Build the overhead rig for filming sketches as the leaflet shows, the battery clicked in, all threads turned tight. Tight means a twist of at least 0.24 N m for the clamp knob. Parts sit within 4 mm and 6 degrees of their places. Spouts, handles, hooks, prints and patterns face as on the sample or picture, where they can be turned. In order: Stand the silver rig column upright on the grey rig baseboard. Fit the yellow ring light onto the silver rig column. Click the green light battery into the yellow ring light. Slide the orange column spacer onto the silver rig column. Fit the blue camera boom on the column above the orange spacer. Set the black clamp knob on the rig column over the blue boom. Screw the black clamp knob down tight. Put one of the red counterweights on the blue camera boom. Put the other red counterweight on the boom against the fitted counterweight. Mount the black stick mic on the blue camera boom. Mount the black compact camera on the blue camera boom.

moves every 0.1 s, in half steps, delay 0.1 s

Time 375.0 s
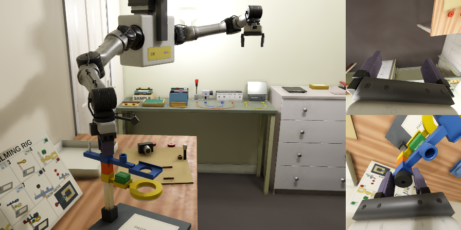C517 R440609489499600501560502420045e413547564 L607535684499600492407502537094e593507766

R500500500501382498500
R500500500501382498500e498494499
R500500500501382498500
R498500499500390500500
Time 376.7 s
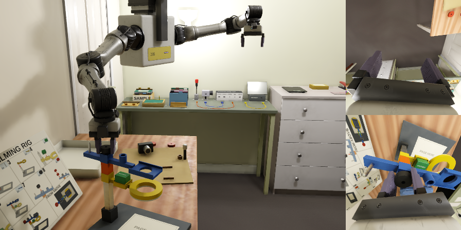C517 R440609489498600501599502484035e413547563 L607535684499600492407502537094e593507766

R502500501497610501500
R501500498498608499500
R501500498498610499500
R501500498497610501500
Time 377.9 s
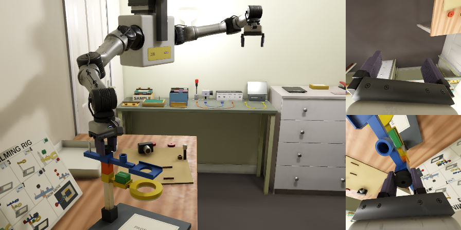C517 R440610489499600502419500441035e413547564 L607535684499600492407502537094e593507766

R499500497497610501500
R499500497496608502500
R501500498496608502500e496496499
R500500500496610502500
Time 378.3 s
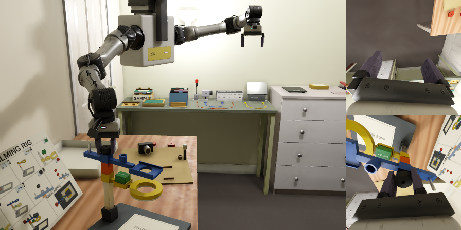C517 R440610489499600502401499514035e413548564 L607535684499600492407502537094e593507766

R500500500496610502500
R498500499498610503500
R499500497499608502500
R498500499499608502500
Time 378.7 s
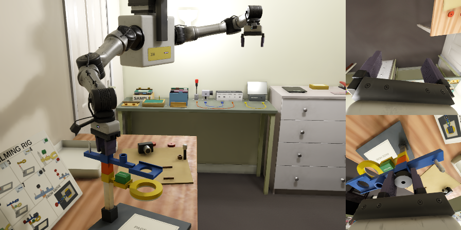C517 R440610489499600501440498580035e413548564 L607535684499600492407502537094e593507766

R500500500498610503500
R500500500498610503500
R500500500499610502500e501498498
R500500500499602502500
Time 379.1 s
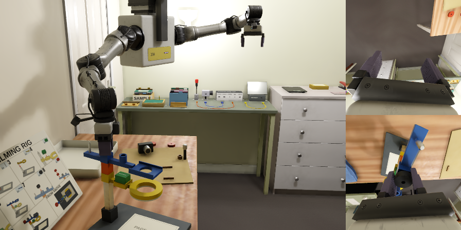C517 R440610489499600501514499599035e413549564 L607535684499600492407502537094e593507766

R500500500499566502500
hold
R500500500500504500500
hold
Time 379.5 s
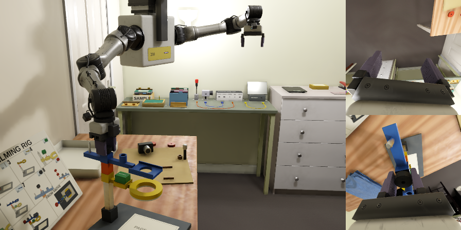C517 R440610489499600501550500587035e413549564 L607535684499600492407502537094e593507766

R500500500500500500490
hold
hold
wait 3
R500500500500504500500
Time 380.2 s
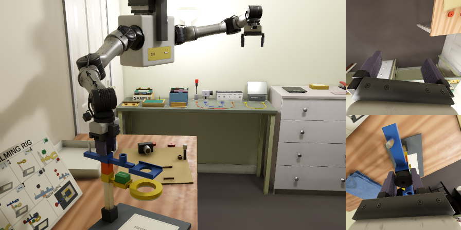C517 R440610489499600501550500587035e413549564 L607535684499600492407502537094e593507766

R500500500500516500500
R500500500500526500500
R500500500500520500500
hold
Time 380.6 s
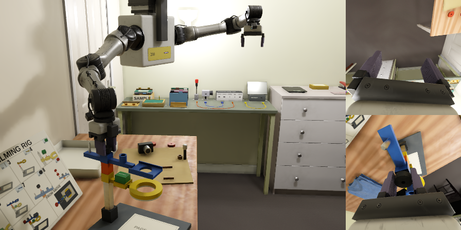C517 R440610489499600501561500579035e413549564 L607535684499600492407502537094e593507766

hold
R500500500500514500500
R500500500500526500500
R502500501500522500500
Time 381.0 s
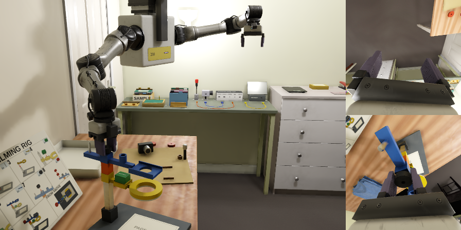C517 R440610489499600501568500573035e413549564 L607535684499600492407502537094e593507766

hold
hold
R500500500
R500500500500504500500
R500500500500516500500
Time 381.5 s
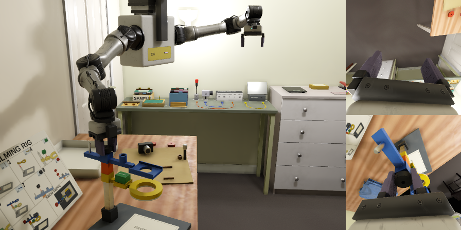C517 R440610489499600501571501571035e413549564 L607535684499600492407502537094e593507766

R500500500500526500500
R500500500500520500500
hold
hold
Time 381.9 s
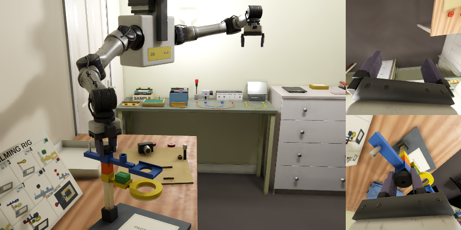C517 R440610489499600501579501561035e413549564 L607535684499600492407502537094e593507766

R500500500500500500510
hold
hold
hold
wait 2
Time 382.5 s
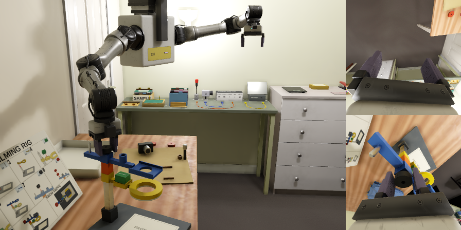C517 R440610489499600501579501561045e413549564 L607535684499600492407502537094e593507766

R500500500500494500500
R500500500501456498500
R500500500503414499500
R500500500503392499500
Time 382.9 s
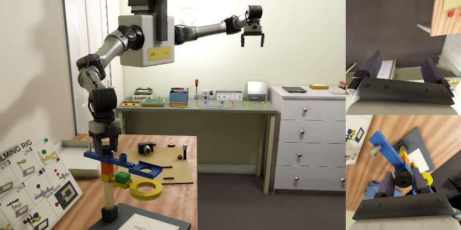C517 R440610489499600501565500576045e413549564 L607535684499600492407502537094e593507766

R503500499501388498500
R500500500501386498500
R500500500501386498500e497488498
R500500500501386498500
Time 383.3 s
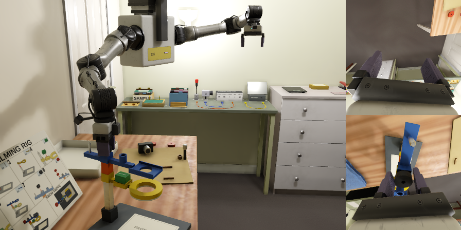C517 R440610489499600501491499600045e413548564 L607535684499600492407502537094e593507766

R498498499501388498500
R500500500503386499500
R500500500503386499500
R501500498501388498500
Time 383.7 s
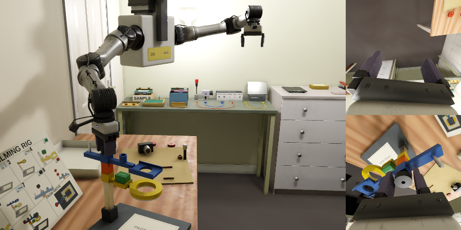C517 R440610489499600501422498562045e413548564 L607535684499600492407502537094e593507766

R498500499501388498500
R500500500501388498500
R500500500501386498500
R500500500501386498500
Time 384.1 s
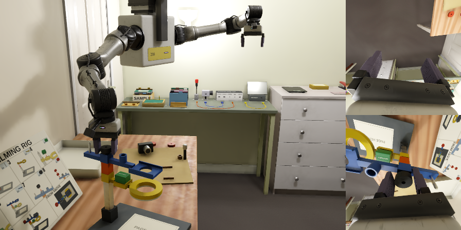C517 R440610489499600501401499487045e413548564 L607535684499600492407502537094e593507766

R500500500501386498500
R500500500500388500500
R500500500500388500500e497490498
R500500500503386499500
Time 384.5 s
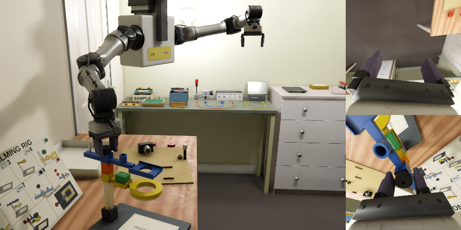C517 R440610489499600500441500420045e412547564 L607535684499600492407502537094e593507766

R500498500503386499500
R502500501501386498500
R499502502501388498500
R500500500501388498500
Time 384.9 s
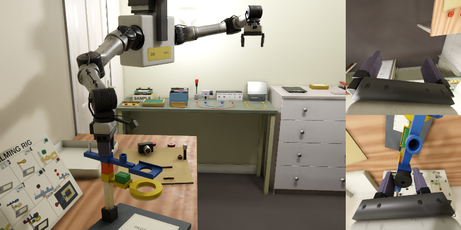C517 R440610489499600501518501402045e412546563 L607535684499600492407502537094e593507766

R500500500501394498500
R500500500500430500500
hold
hold
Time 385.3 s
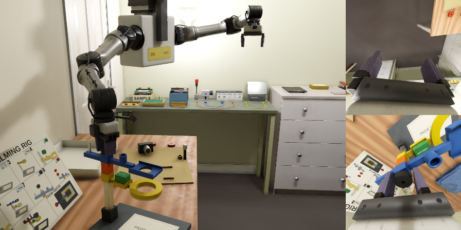C517 R440610489499600501571501429045e412546564 L607535684499600492407502537094e593507766

hold
R500500500500500500487
hold
hold
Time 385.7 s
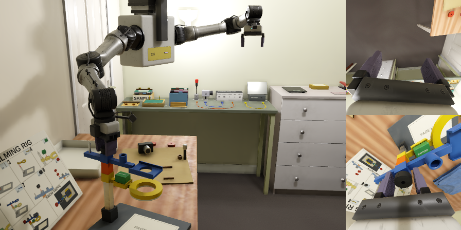C517 R440610489499600501571501429040e412546564 L607535684499600492407502537094e593507766

hold
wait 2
R500500500500508500494
R500500500500542500500
R500500500500578500500
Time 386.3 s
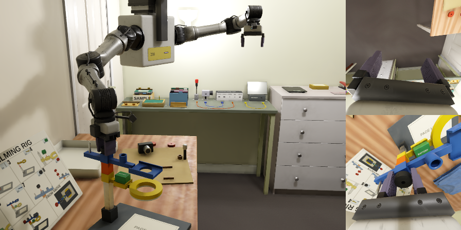C517 R440610489499600501567501426036e412547564 L607535684499600492407502537094e593507766

R500500500499598502500
R500500500499604502500
R500500500500604500500e501494498
R500500500498604499500
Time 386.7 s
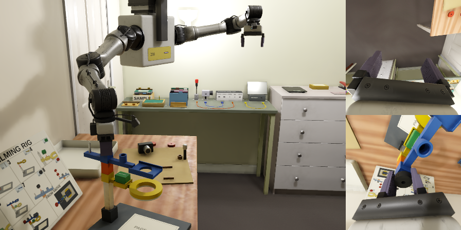C517 R440610489498600501505501400036e413547564 L607535684499600492407502537094e593507766

R501500498498604499500
R503500499499606502500
R503500499499606502500
R503500499497606501500
